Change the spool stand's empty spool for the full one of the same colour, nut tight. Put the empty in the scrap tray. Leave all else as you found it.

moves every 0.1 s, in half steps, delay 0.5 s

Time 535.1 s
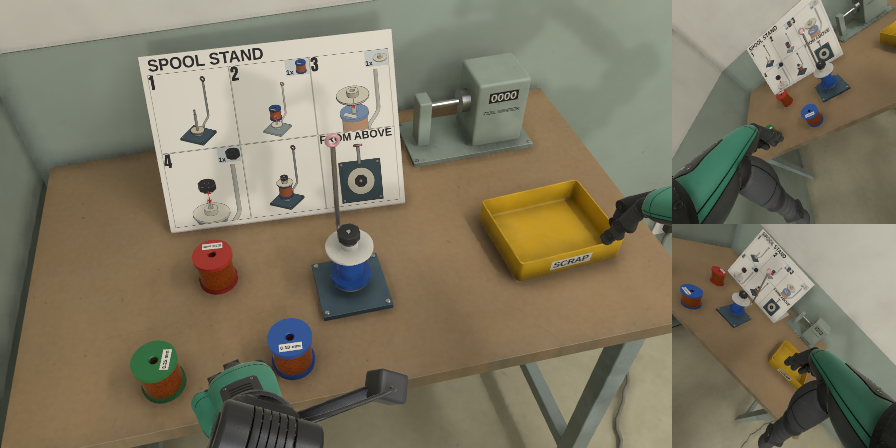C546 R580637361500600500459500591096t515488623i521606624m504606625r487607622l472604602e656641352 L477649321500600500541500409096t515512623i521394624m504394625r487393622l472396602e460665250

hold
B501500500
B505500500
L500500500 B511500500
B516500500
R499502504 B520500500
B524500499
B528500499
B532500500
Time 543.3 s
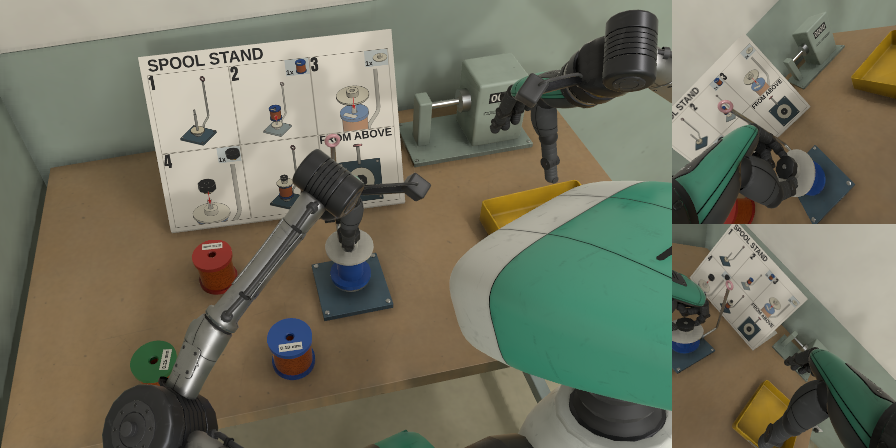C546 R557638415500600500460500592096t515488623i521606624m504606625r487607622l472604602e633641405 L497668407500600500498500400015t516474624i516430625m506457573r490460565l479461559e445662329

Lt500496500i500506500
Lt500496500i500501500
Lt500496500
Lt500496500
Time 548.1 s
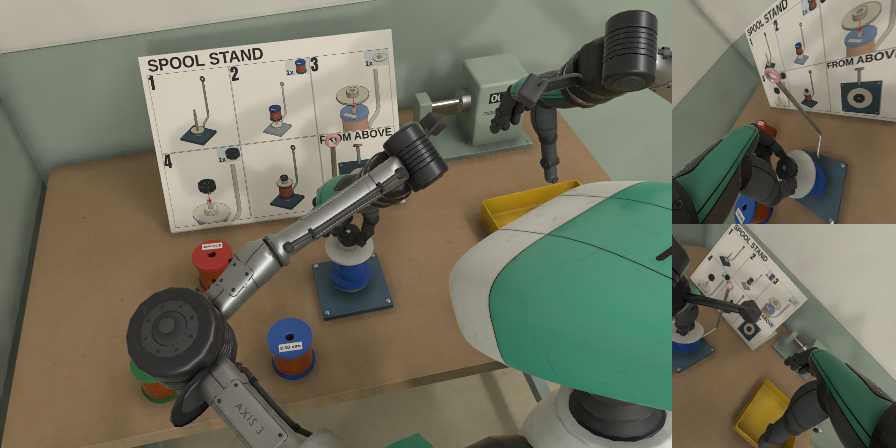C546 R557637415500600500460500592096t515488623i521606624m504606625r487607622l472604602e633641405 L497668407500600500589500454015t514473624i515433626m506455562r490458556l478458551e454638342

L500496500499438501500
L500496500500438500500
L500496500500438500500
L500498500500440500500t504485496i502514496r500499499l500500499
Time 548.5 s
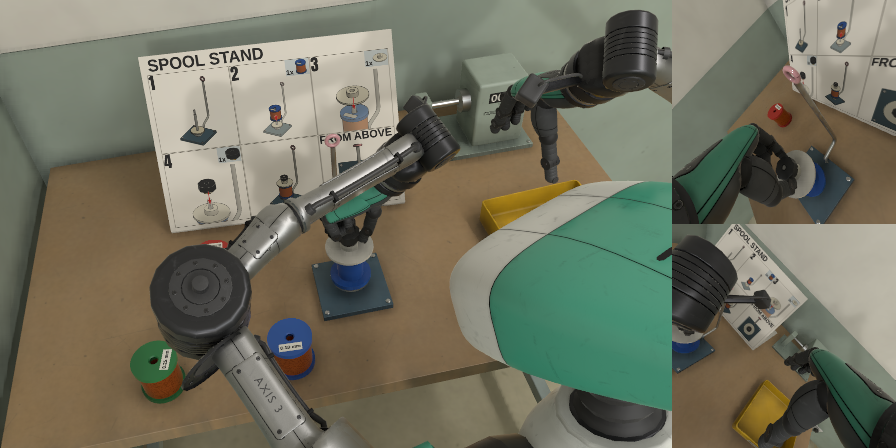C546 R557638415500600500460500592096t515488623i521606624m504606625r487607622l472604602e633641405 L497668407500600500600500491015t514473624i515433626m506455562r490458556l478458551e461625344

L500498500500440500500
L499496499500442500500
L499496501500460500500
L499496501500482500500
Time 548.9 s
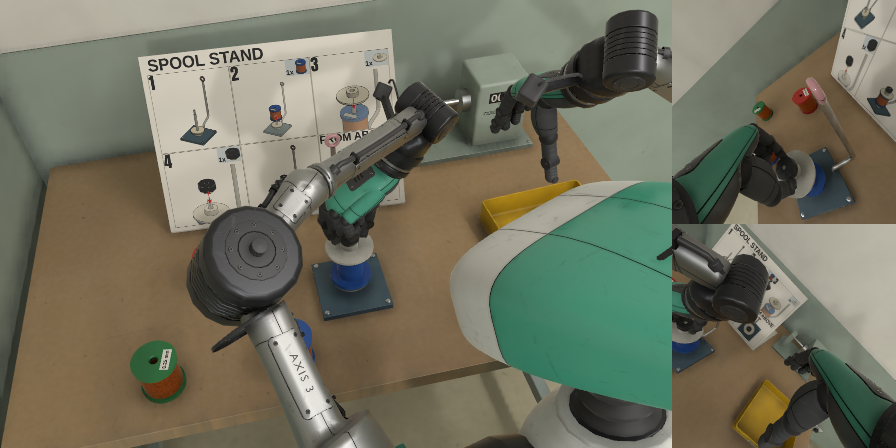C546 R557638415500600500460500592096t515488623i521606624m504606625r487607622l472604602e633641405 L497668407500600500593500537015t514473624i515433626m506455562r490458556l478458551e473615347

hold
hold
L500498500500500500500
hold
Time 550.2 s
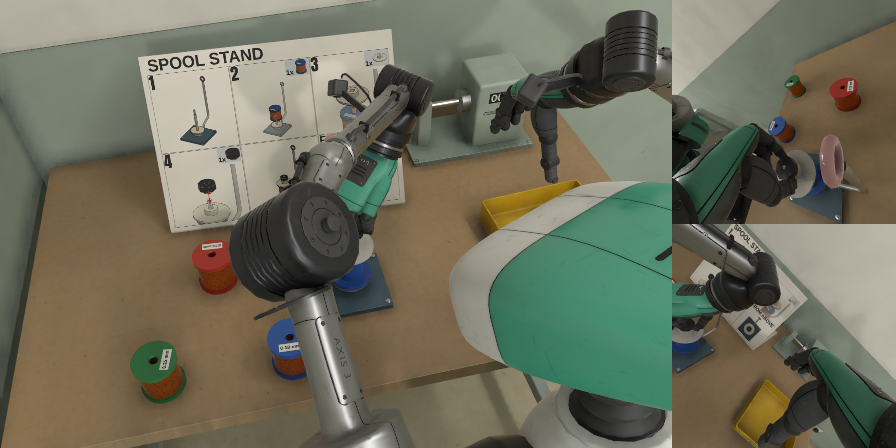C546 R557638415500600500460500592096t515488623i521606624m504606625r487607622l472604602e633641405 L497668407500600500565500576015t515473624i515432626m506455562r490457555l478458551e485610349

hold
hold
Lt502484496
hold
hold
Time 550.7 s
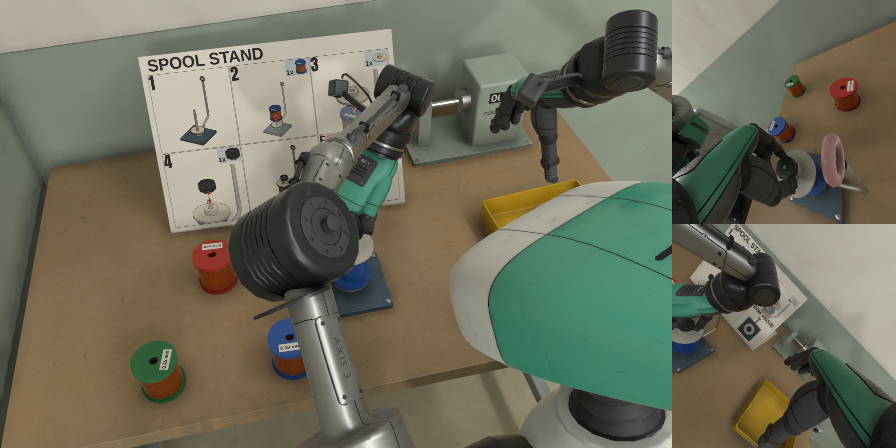C546 R557637415500600500460500592096t515488623i521606624m504606625r487607622l472604602e633641405 L497668407500600500565500576015t515473624i515432626m506455562r490457555l478458551e485609349

hold
hold
hold
hold
L501498499
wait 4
Lt501491498i501509498
Lt500498500i500502500
Lt500501500i500499500
Lt500501500i500499500
Lt500502500i500498500
Lt500502500i500498500
Lt500503500i500497500
L500500500i500499500m500501503r500502502l501501502
Lm500502507r500501503l500501503
Lm500502507r500502507l501502506
Lm500501507l500500504
Lm500500505r500501503l500500502
Lm500500502r500500502l500500502
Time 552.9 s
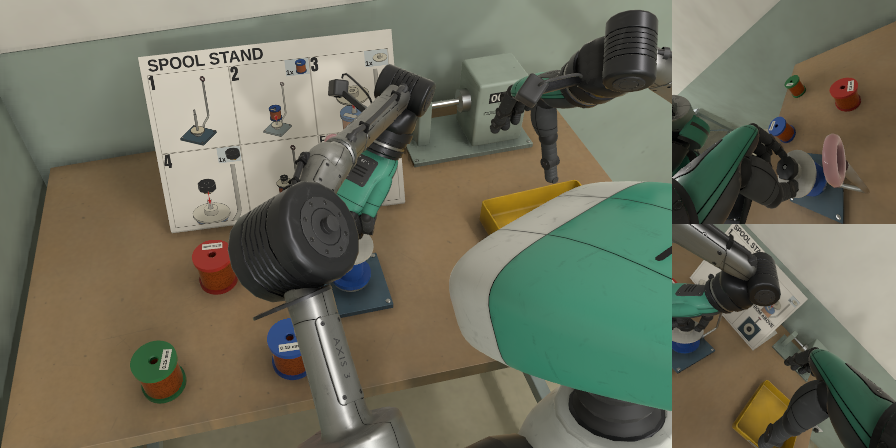C546 R557638415500600500460500592096t515488623i521606624m504606625r487607622l472604602e633641405 L497668407500600500565500576021t515477625i515428626m506455562r490457555l478458551e485609349

Lm500499502r500500502
hold
Lr500500502l501500501
L500500500500510500500r500500502l501500501
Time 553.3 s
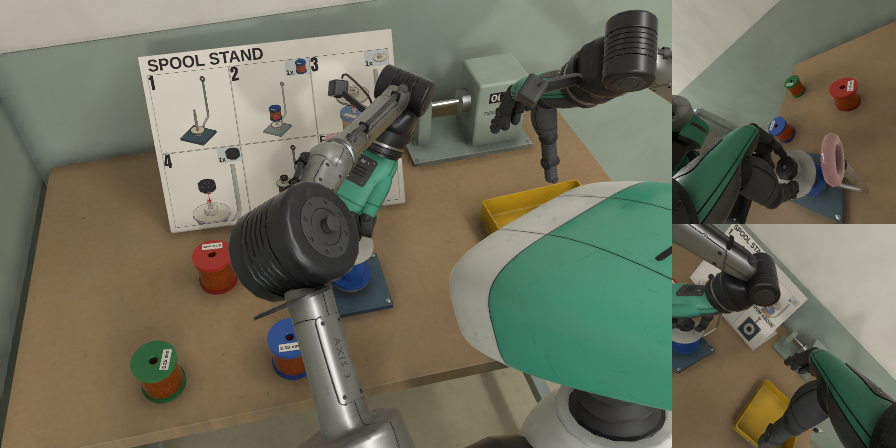C546 R557638415500600500460500592096t515488623i521606624m504606625r487607622l472604602e633641405 L497668407500600500565500576020t515478625i515428626m506457571r490460562l478460556e485610349

L499500499500534500500
L500498497500554500500l500501501
L500498497500560500500
L500498500500562500500
L499498501500562500500
L500498500500562500500
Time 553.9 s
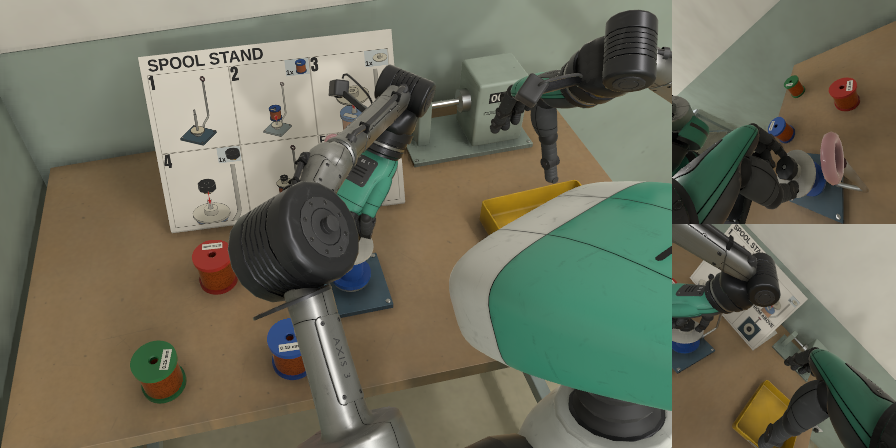C546 R557638415500600500460500592096t515488623i521606624m504606625r487607622l472604602e633641405 L497668408500600500567500574021t515478625i515428626m506456574r490460565l479460558e485609349

L501498499500562500500
L500500497500562500500
L499498499501560499500
L500498500501560499500
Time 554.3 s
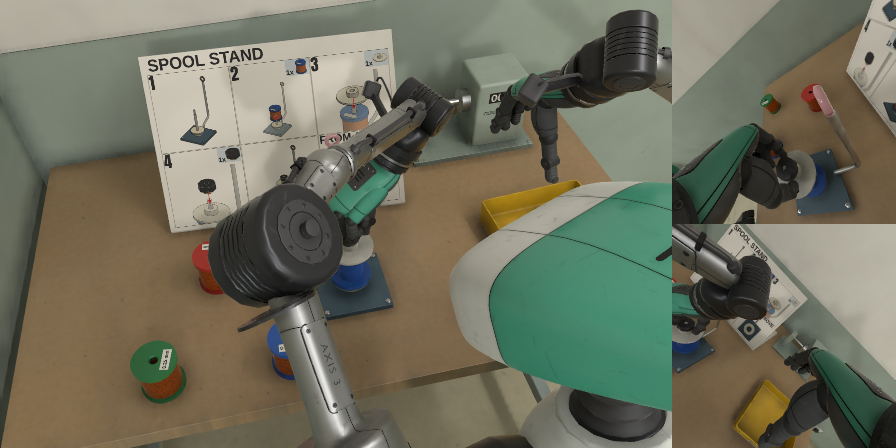C546 R557637415500600500460500592096t515488623i521606624m504606625r487607622l472604602e633641405 L497668407500600500592500539021t515478625i515428626m506456574r490460566l478461559e481606345

L500500500500562500500
L500500500500562500500
L500500500501560499500
L499500499501560499500
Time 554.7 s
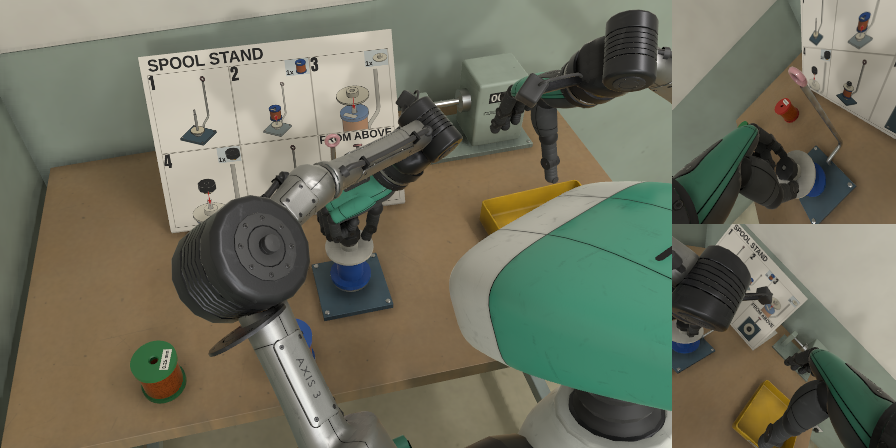C546 R557637415500600499460500592096t515488623i521606624m504606625r487607622l472604602e633641405 L497668407500600500600500494021t515478625i515428626m506456574r490460566l478461559e473603338

L500498497500562500500
L499498499500562500500
L500500500501562499500
L500500500501562499500
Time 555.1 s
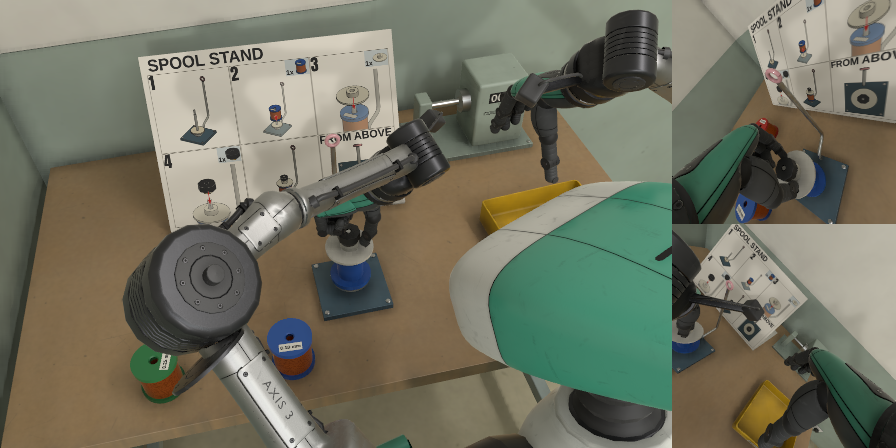C546 R557638415500600499460500592096t515488623i521606624m504606625r487607622l472604602e633641405 L497668407500600500586500450021t515478625i515428626m506456574r490460566l478461559e464605331

L499500499500562500500
L499498499500562500500
L499500499500562500500
L500500500501562499500
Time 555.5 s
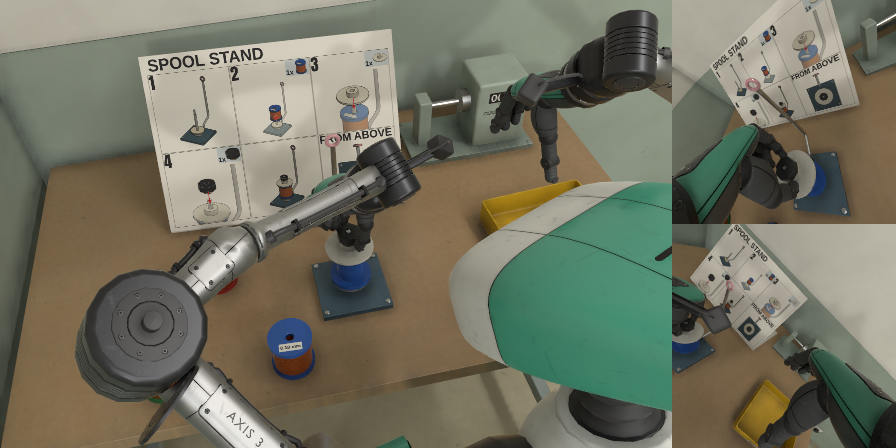C546 R557637415500600500460500592096t515488623i521606624m504606625r487607622l472604602e633641405 L497668407500600500555500416021t515478625i515428626m506456574r490460566l478461559e453610323

L500500500501562499500
L500498500500562500500
L500500500500562500500
L499500499500562500500
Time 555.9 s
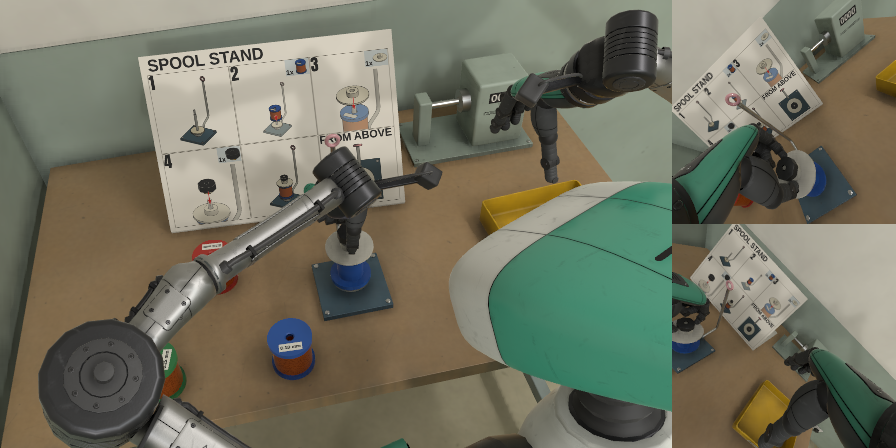C546 R557637415500600500460500592096t515488623i521606624m504606625r487607622l472604602e633641405 L497668407500600500511500401021t515478625i515428626m506456574r490460566l478461559e445618316

L499500499500552500500
L500500500500528500500
hold
L501498499500502500500
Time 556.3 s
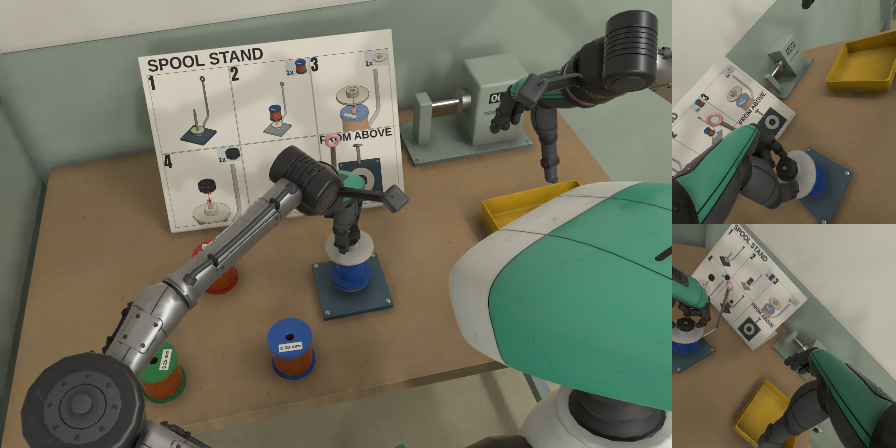C546 R557637415500600500460500592096t515488623i521606624m504606625r487607622l472604602e633641405 L497668407500600500466500406021t515478625i515428626m506456574r490460566l478461559e441625314

L501498499
hold
hold
hold
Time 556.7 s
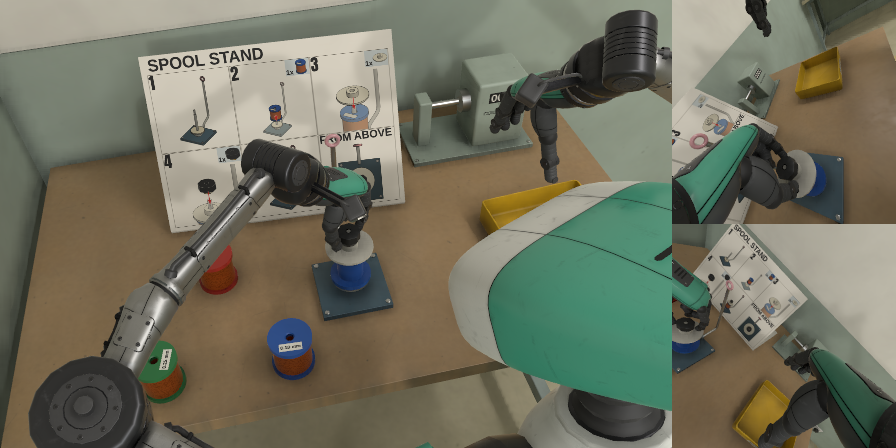C546 R557638415500600500460500592096t515488623i521606624m504606625r487607622l472604602e633641405 L496668407500600500435500424021t515478625i515428626m506456574r490460566l478461559e440631317

Lt500494500i500507500
hold
Lt500494499i500508499
Lt500497499
Lt501492498i502511497m500500499r500500499l501500499
Lt501486497i502516496m500500497r500500497l501499497
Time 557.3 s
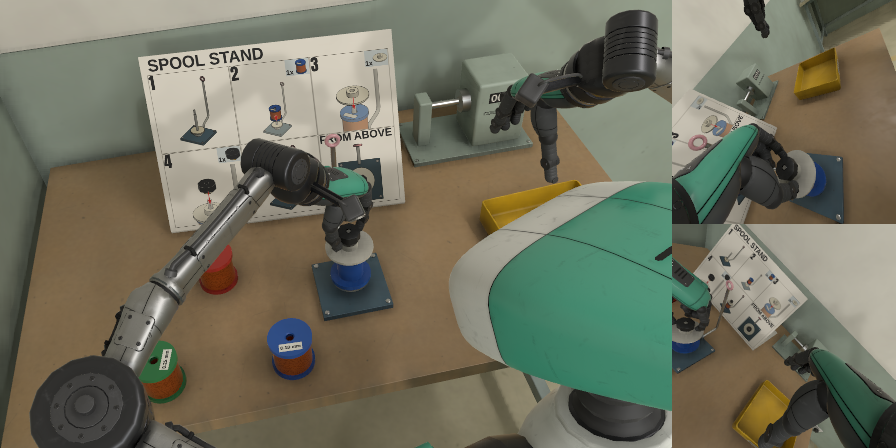C546 R557637415500600500460500592096t515488623i521606624m504606625r487607622l472604602e633641405 L497668407500600500435500424021t515478625i515428626m506456574r490460566l478461559e440631317

Lt501484496i502517495
Lm500500497r500500497l501500497
Lm500500497r500500497l501500498
Lm500500497l500500498
Lm500500497r500500497l500500498
hold
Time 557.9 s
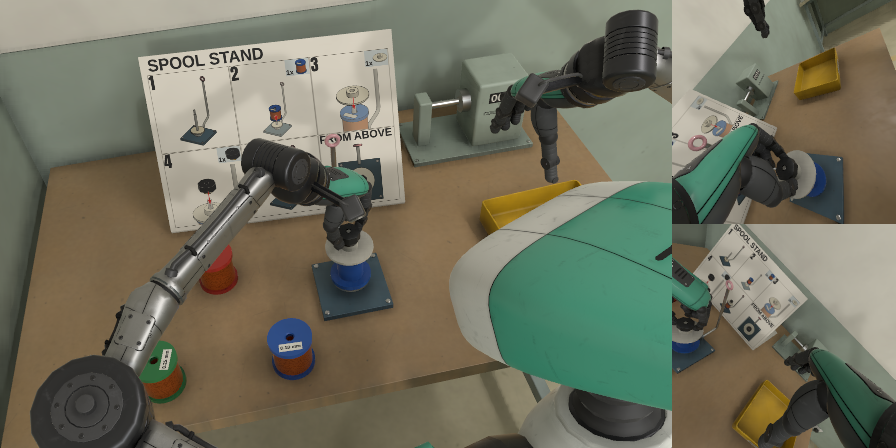C546 R557638415500600500460500592096t515488623i521606624m504606625r487607622l472604602e633641405 L497668407500600500435500424015t515474624i515433626m507456573r490460565l479461558e440631317

Lm500500497r500499497l500499498
hold
Lm500500497r500499498l500499498
hold
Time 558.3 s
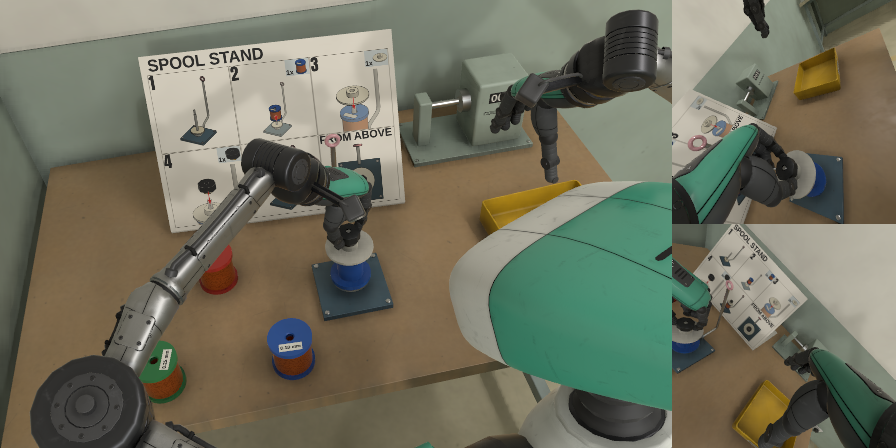C546 R557637415500600500460500592096t515488623i521606624m504606625r487607622l472604602e633641405 L497668407500600500435500424014t515474624i515433626m507456569r490460561l479460555e440631317

hold
L500498500500488500500m500499499r500499499l500499499
L500498500500460500500
L499498499500434500500
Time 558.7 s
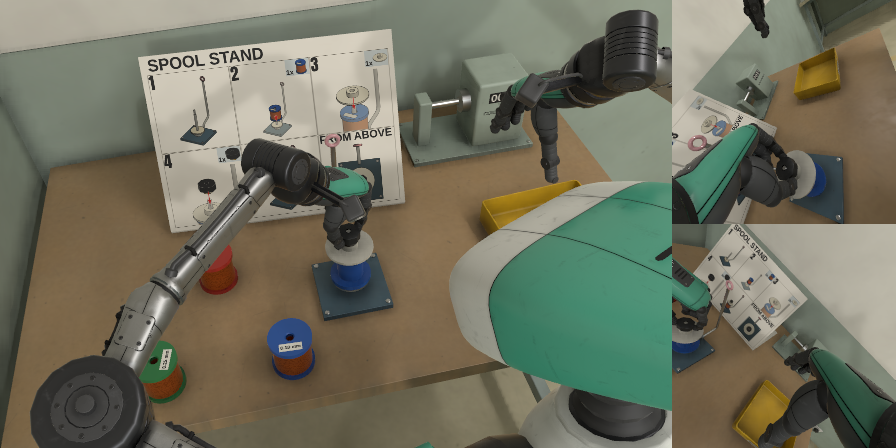C546 R557637415500600500460500592096t515488623i521606624m504606625r487607622l472604602e633641405 L497668407500600500435500424014t515474624i515433626m507456565r490459558l478459552e440631317

L500498497500424500500r499499499
L501498499500422500500
L500498500500422500500
L500498500500420500500
L500498500500418500500
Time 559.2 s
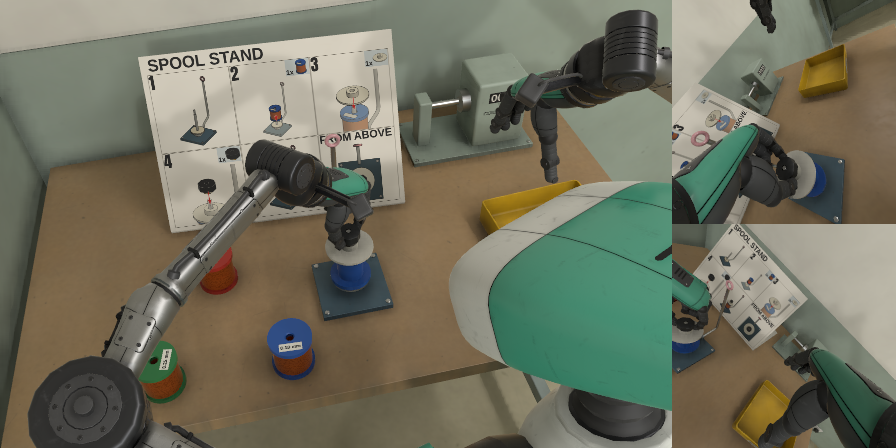C546 R557638415500600500460500592096t515488623i521606624m504606625r487607622l472604602e633641405 L497668407500600500445500416015t515474624i515433626m507455563r490458556l478458551e440629316

L500498500500418500500
L503498500499420501500
L503498500499420501500
L500498500500420500500
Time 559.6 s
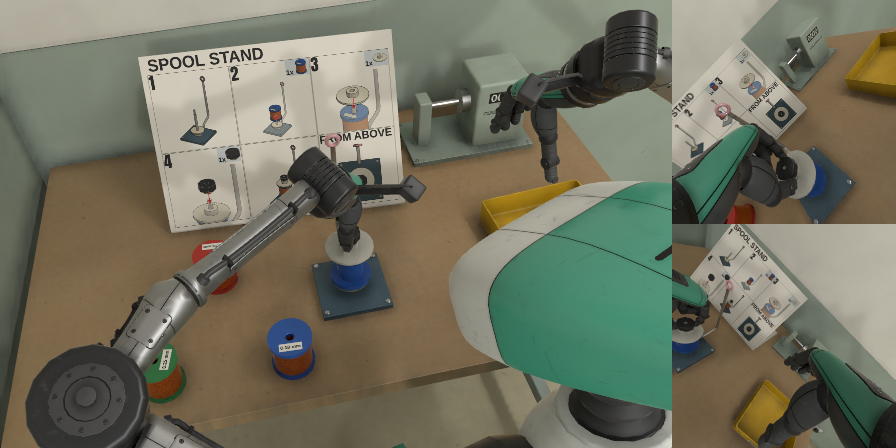C546 R557637415500600500460500592096t515488623i521606624m504606625r487607622l472604602e633641405 L497668407500600500499500400015t515474624i515433626m507455563r490457556l478458551e443623316

L500498500500420500500
L501498499499420501500
L503498500499420501500
L503500500500420500500
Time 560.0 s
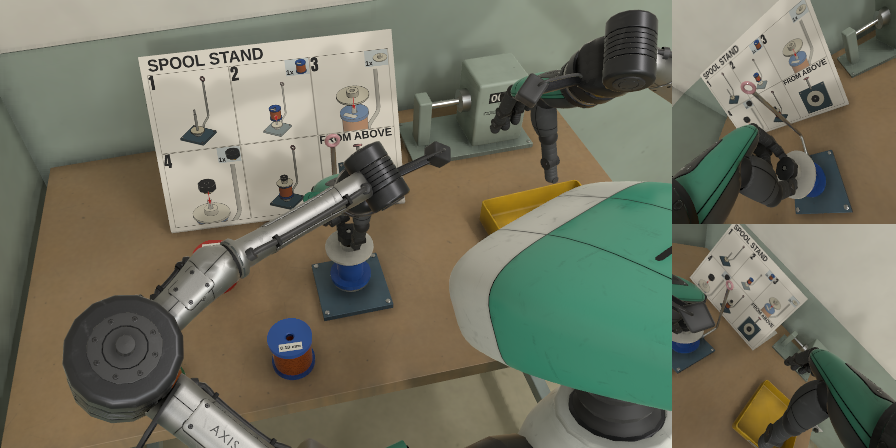C546 R557637415500600500460500592096t515488623i521606624m504606625r487607622l472604602e633641405 L497668407501600500556500417015t514474624i515433626m507455563r490457556l478458551e450616325

L501498499500426500500
L501498499499432499500
L501498499499436499500
L501498499500436500500
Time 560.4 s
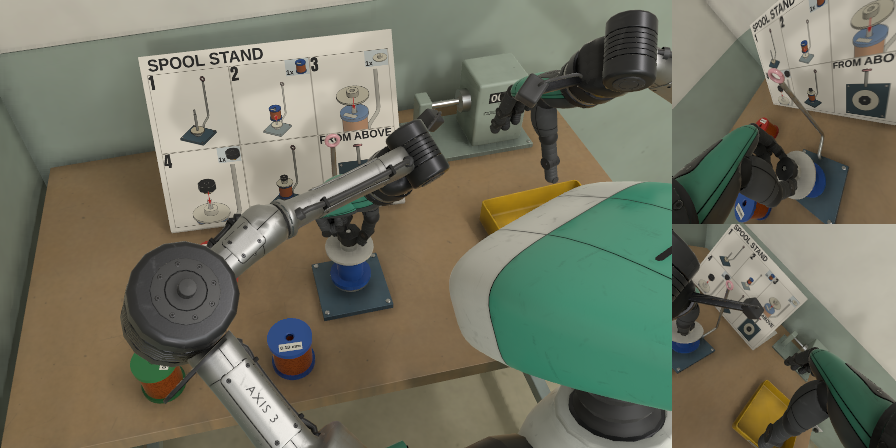C546 R557637415500600500460500592096t515488623i521606624m504606625r487607622l472604602e633641405 L497668407500600501593500463015t514474624i515434626m507455563r490457556l478458551e461613336

L501498499500438500500
L501498499500440500500
L500498500500442500500
L500498500500452500500
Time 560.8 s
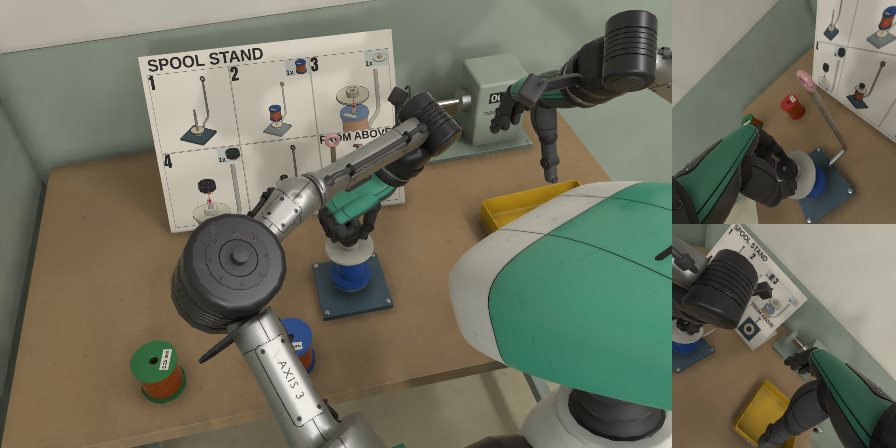C546 R557637415500600500460500592096t515488623i521606624m504606625r487607622l472604602e633641405 L497668407500600500598500517015t514474624i515433626m507455563r490457556l478458551e470615345

L500498500500474500500
Lt503485496
hold
hold
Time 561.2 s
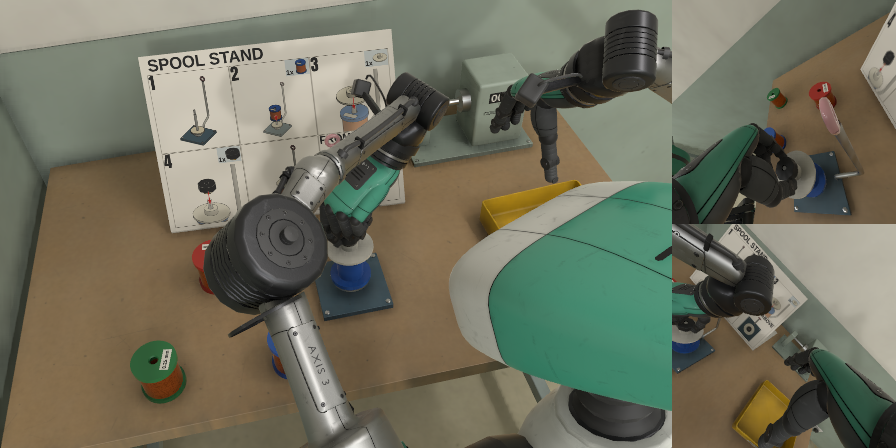C546 R557637415500600500460500592096t515488623i521606624m504606625r487607622l472604602e633641405 L497668407500600500580500560015t514474624i515434626m507455563r490457556l478458551e479612348

L500498500500500500500
hold
Le508492497
L500496500
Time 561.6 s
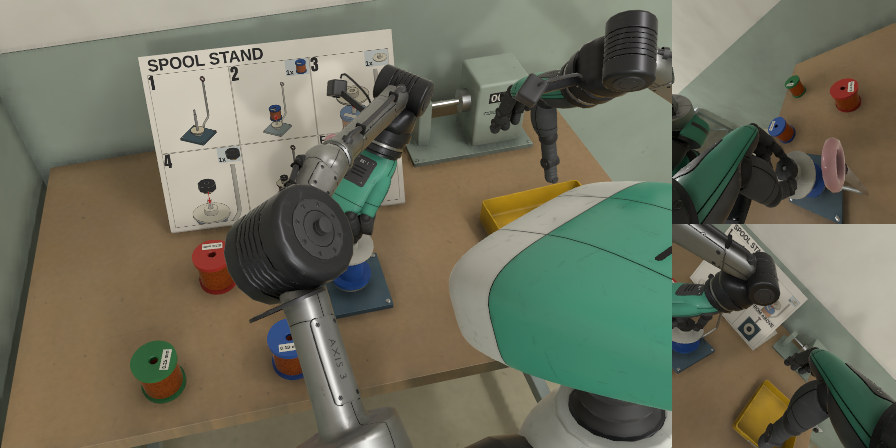C546 R557638415500600500460500592096t515488623i521606624m504606625r487607622l472604602e633641405 L497668407499600500565500576015t514474624i515434626m507455563r490457556l478458551e484611350

hold
L500494500
hold
L500500500
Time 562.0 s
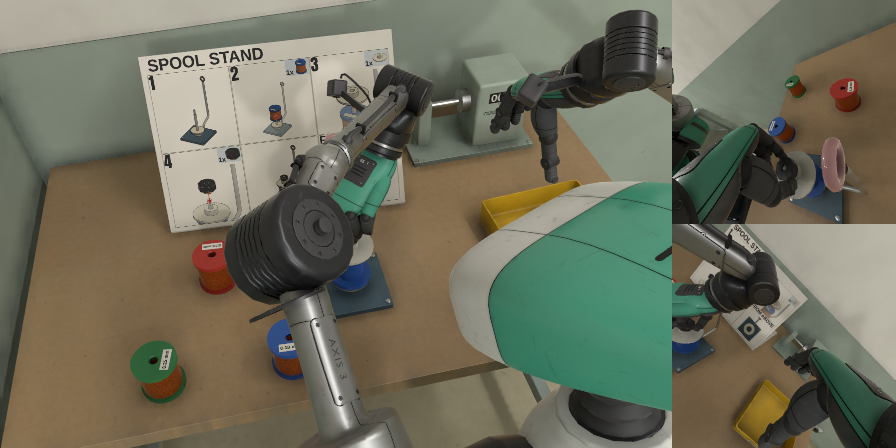C546 R557637415500600500460500592096t515488623i521606624m504606625r487607622l472604602e633641405 L497668407500600500565500576015t514474624i515433626m507455563r490457556l478458551e484611350

hold
hold
hold
hold
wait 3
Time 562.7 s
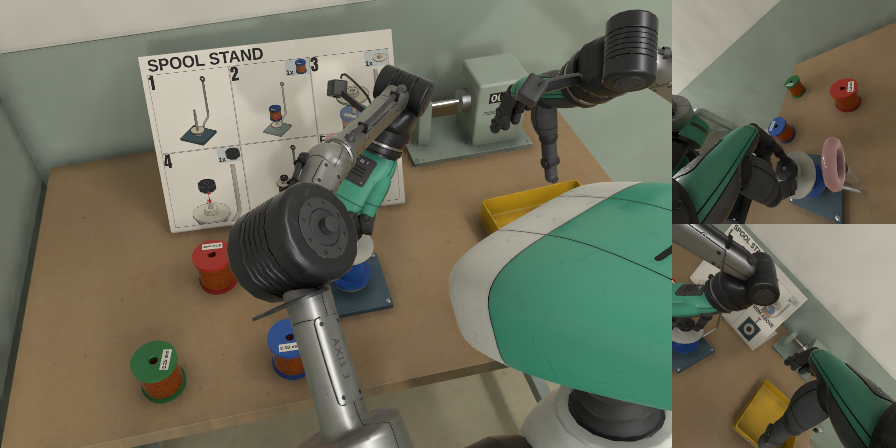C546 R557637415500600500460500592096t515488623i521606624m504606625r487607622l472604602e633641405 L497668407499600500565500576015t514474624i515434626m507455563r490457556l478458551e485610349

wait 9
Lt501490498i502511498
Lt500498500i500503500
Lt500501500i500499500
Lt500501500
Lt500502500i500498500
Lt500502500i500498500
Lt500504500i500496500
Lt500502500m500501503r500501502l500501501
Lt501500500i500499500m500501507r501503503l501503503
Lm500502507r500502506l500501504
Lm499500506r500501504l501501503
Li501501499m499500502r500500503l501500506
Lm500500502r500500502
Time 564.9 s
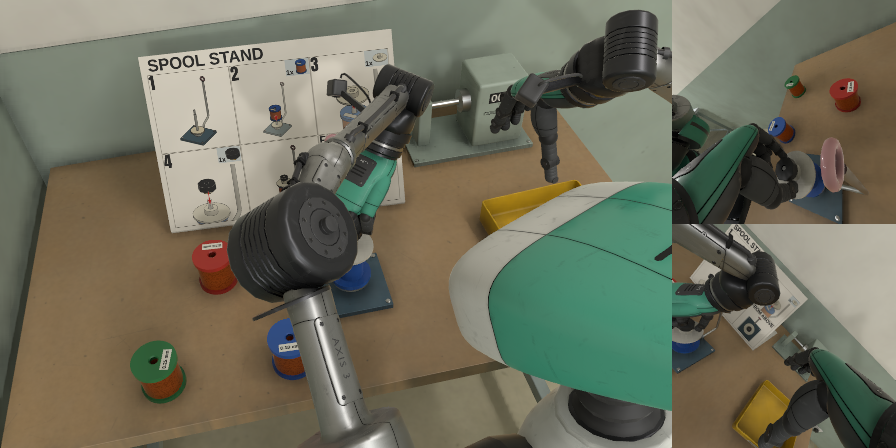C546 R557638415500600500460500592096t515488623i521606624m504606625r487607622l472604602e633641405 L497668407499600500565500576022t514478625i514428626m507455563r490457556l478458551e485610349

Lm500500502r500500502
Lm500500502r500500502
Lm500500502r500500502
L501500499500508500500r500500502
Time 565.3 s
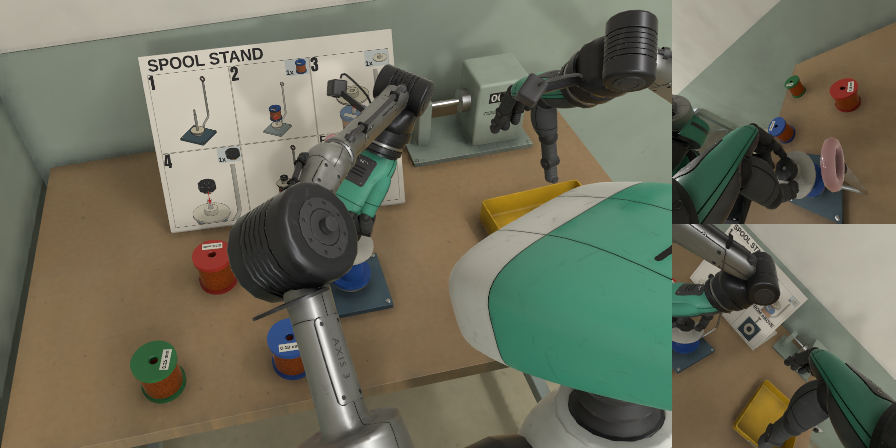C546 R557637415500600500460500592096t515488623i521606624m504606625r487607622l472604602e633641405 L497668407499600500565500576021t515478625i515428626m506457571r490460561l478460555e485610349

L501500499500530500500
L500498500500552500500
L499498499500562500500
L500498497500562500500
L501498499500562500500
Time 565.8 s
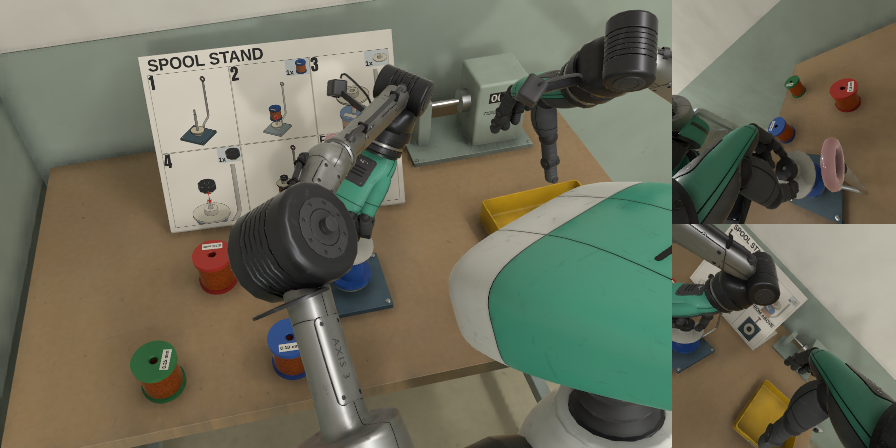C546 R557637415500600500460500592096t515488623i521606624m504606625r487607622l472604602e633641405 L497668407499600500565500576020t515478625i516429625m506457573r490460564l479461559e485610349

L501500499500562500500
L501500499500562500500
L499498499500560500500
L500498500501560499500
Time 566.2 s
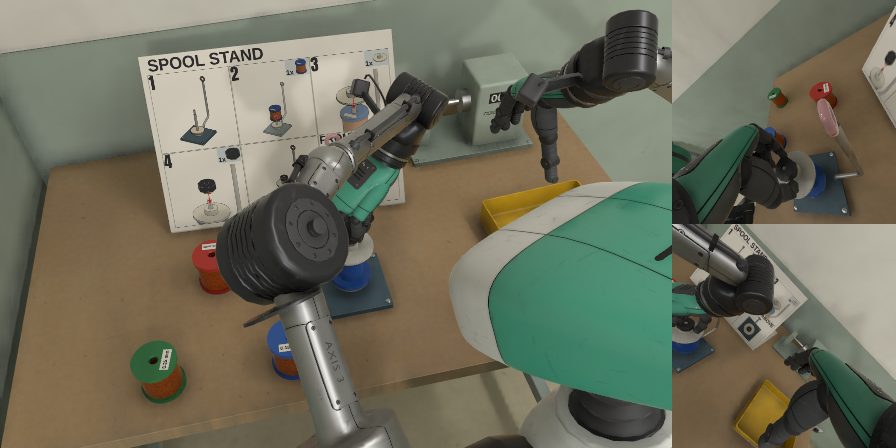C546 R557637415500600500460500592096t515488623i521606624m504606625r487607622l472604602e633641405 L497668407500600500586500551020t515478625i516429625m506457574r490460566l479460559e482607346

L500498500501562499500
L500500500500562500500
L501500499500562500500
L500500500500562500500
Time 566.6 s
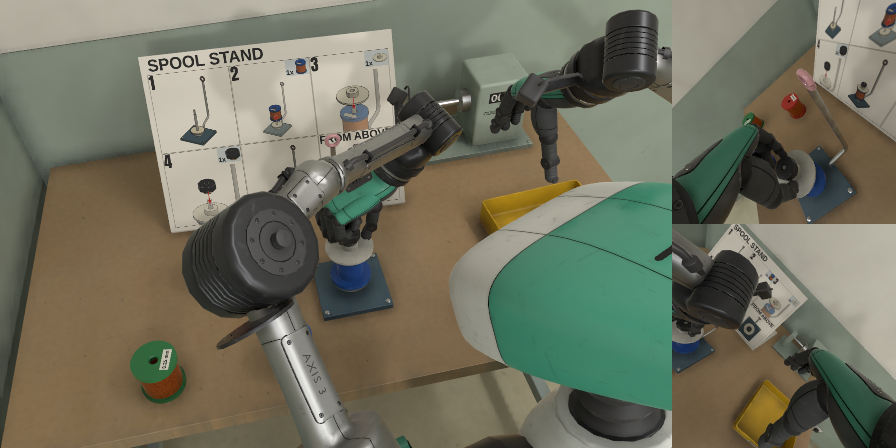C546 R557638415500600499460500592096t515488623i521606624m504606625r487607622l472604602e633641405 L497668407500600500600500507020t515478625i516429625m506457574r490460566l479460559e476604340

L499498499500560500500
L499498499501560499500
L499500499501562499500
L500500500501562499500
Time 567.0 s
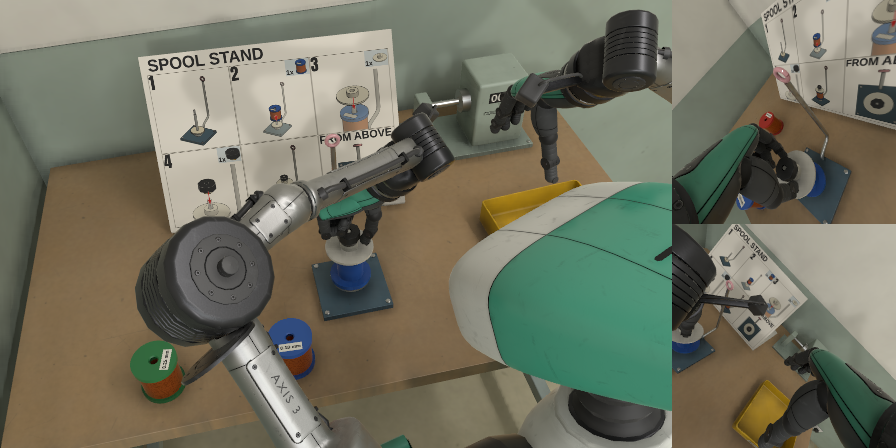C546 R557637415500600500460500592096t515488623i521606624m504606625r487607622l472604602e633641405 L497668407500600500592500462020t515478625i516429625m506457574r490460566l479460559e466604333

L500500500500562500500
L500500500500562500500
L499498499500562500500
L499500499500562500500
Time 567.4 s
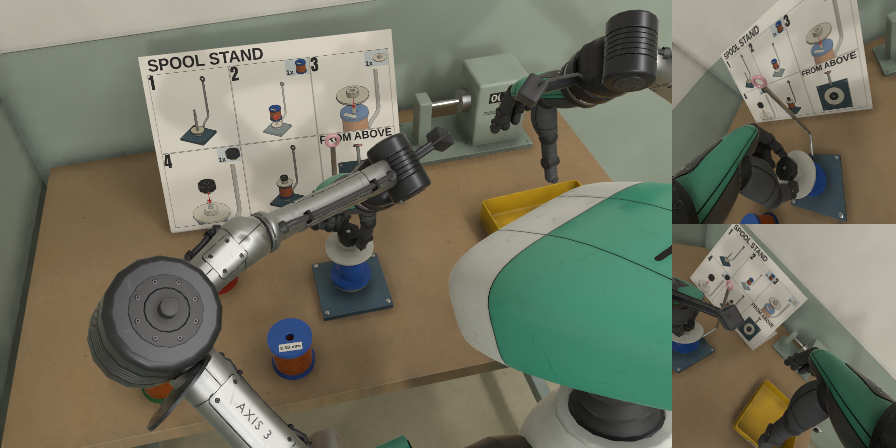C546 R557637415500600500460500592096t515488623i521606624m504606625r487607622l472604602e633641405 L497668407500600500566500425020t515478625i516429625m506457574r490460566l479460559e456608325

L500500500501562499500
L500500500500562497500
L499500499499562499500
L500500500500562500500
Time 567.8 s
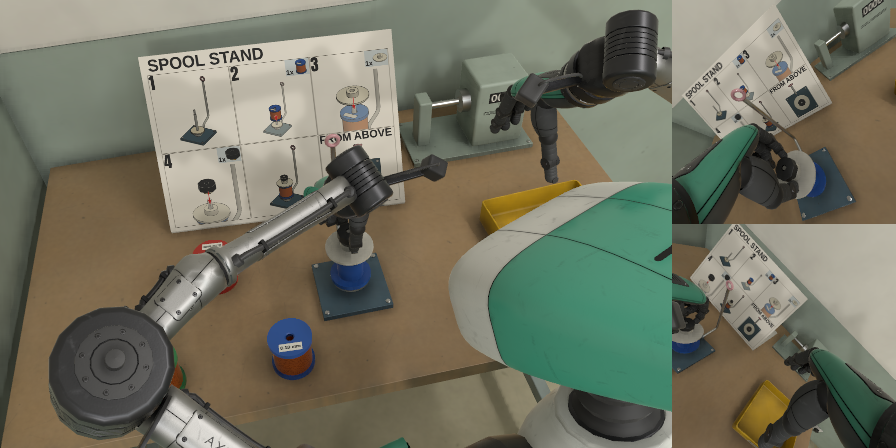C546 R557637415500600500460500592096t515488623i521606624m504606625r487607622l472604602e633641405 L497668407500600500524500403020t515478625i516429625m506457574r490460566l479460559e447616318

L500498500500562500500
L500498500500554500500
L500500500501532499500
hold
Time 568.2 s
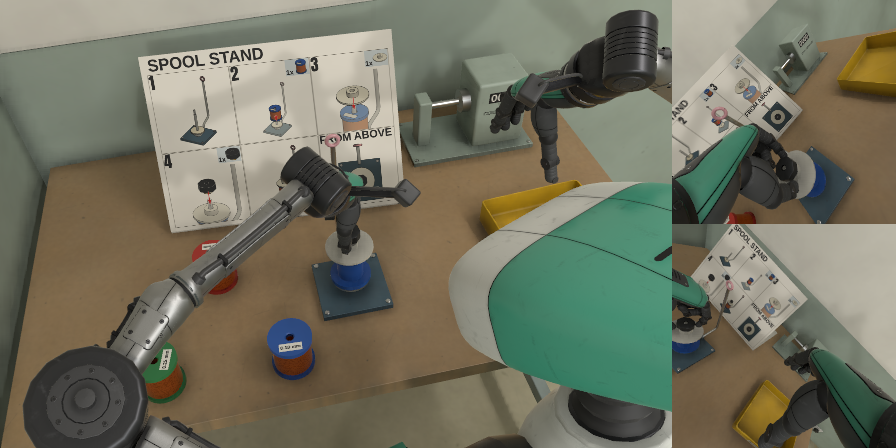C546 R557637415500600500460500592096t515488623i521606624m504606625r487607622l472604602e633641405 L497668407500600500478500402020t515478625i516429625m506457574r490460566l479460559e442624314

hold
hold
L500500497
hold
